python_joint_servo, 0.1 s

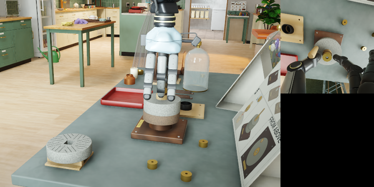R joints -25 61 -31 105 59 32 54, 689 17 941, 0 0 -100, -16 -99 0, 37, tips 0 -32 176, 30 125 157, 0 29 178, -30 125 157. Torso joints 746. Camera 588 -851 1190, 4 95 -30, 100 -4 2
arm.servo_j([-0.443, 1.057, -0.536, 1.841, 1.022, 0.551, 0.945])
arm.gripper.move(0.037)
arm.move_thumb(0.000, -0.032, 0.176)
arm.move_index(0.030, 0.125, 0.157)
arm.move_middle(0.000, 0.029, 0.178)
arm.move_ring(-0.030, 0.125, 0.157)
torso.move(0.746)

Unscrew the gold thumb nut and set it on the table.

arm.servo_j([-0.507, 1.098, -0.624, 1.832, 1.109, 0.619, 1.318])
arm.move_thumb(0.000, -0.031, 0.177)
arm.move_middle(0.000, 0.028, 0.178)
torso.move(0.747)
